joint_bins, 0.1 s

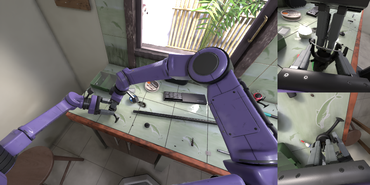R joints 111 2 44 77 137 45 144, 529 66 78, -1 38 -92, -90 40 18, 14. L joints 54 43 106 76 120 70 -111, 529 80 55, -9 -92 -39, -100 8 4, 62. Torso joints 706. Base. Head -9 50. Camera 126 -12 657, 63 -10 -77, -15 -99 0

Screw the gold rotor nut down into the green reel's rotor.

136 135 129 138 126 126 125 38 128 128 128 128 128 128 128 141 128 128 128 128 128 128
